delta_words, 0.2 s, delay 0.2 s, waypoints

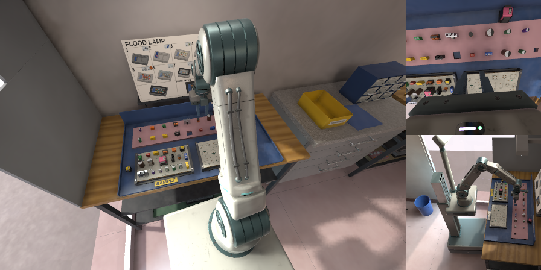R -3 547 586, 0 100 -1, 97 0 24, 29. Base. Head -18 51. Camera 1530, 0 78 63, 100 0 0

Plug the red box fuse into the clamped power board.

R down 90 away 20 tipaway 1 cw 1 open 1 B500500500 E501500
